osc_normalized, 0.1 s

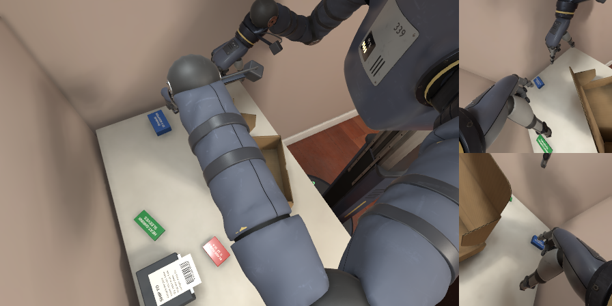R 423 -166 222, 9 -3 -100, 89 46 6, 72, tips 15 -12 123, 15 105 124, 6 44 74, -10 41 66, -21 39 59. L 486 63 337, 1 2 -100, -37 93 1, 71, tips 15 12 123, 15 -105 124, 6 -43 74, -10 -40 66, -21 -39 60. Base. Camera 411 423 776, 0 -52 -85, -100 1 0

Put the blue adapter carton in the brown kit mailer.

[0.115, -0.007, -0.061, 0.003, 0.010, 0.007, -0.27, 0.000, 0.000, 0.000, 0.000, -0.007, 0.001, 0.000, 0.000, 0.000, 0.000, 0.000, 0.000, 0.000, 0.000, 0.000, 0.000, 0.000, 0.000, 0.000, 0.000, 0.000, -0.48, 0.000, 0.000, 0.000, 0.000, 0.000, 0.000, 0.000, 0.000, 0.000, 0.000, 0.000, 0.000, 0.000, 0.000, 0.000, 0.000, 0.000, 0.000]
